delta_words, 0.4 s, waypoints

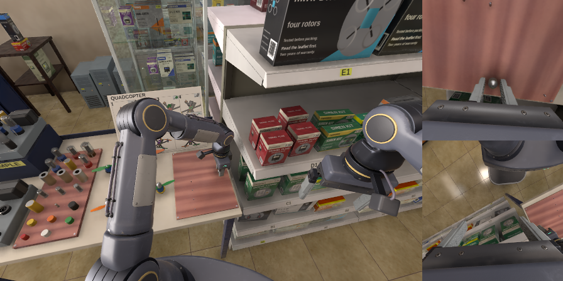R 275 397 199, 0 100 0, -97 0 23, 110. L 39 686 480, 0 100 0, -26 0 97, 31. Base. Camera 702, 0 72 70, 100 0 0

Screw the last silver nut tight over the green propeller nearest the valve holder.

R tipaway 0 L right 0 close 31 B500500500
